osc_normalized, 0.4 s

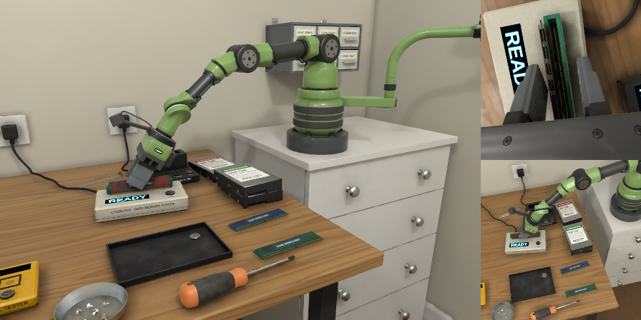R 393 -355 62, 34 -46 -82, -80 -60 0, 34. Camera 1043 106 332, -91 -30 -29, -31 95 -1

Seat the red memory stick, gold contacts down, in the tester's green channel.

[0.067, 0.017, 0.042, 0.000, 0.000, 0.000, 0.28]
